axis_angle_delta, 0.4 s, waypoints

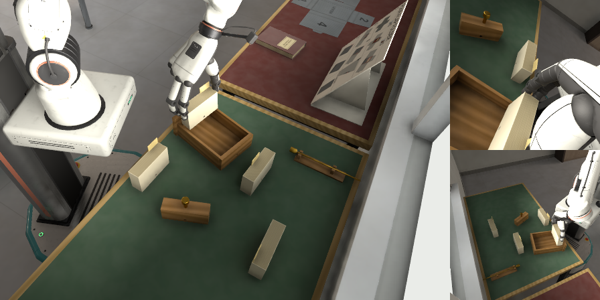R 420 70 895, 6 9 -99, -61 -79 -11, 117, tips 22 -2 177, 34 136 178, 9 137 178, -15 61 79, -31 60 72. Base. Camera 533 -635 1567, -2 62 -79, 99 11 7

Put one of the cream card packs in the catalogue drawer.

position: -0.3 -0.3 -1.5; rotation: 0.41 -0.24 0.88 0.1; gripper: 10.2; thumb: 0.1 2.7 0.1; index: -0.1 -1.6 0.2; middle: 0.0 -1.3 0.0; ring: 0.0 0.1 0.0; little: 0.1 -0.1 0.1
base: 0.0 0.0 0.0
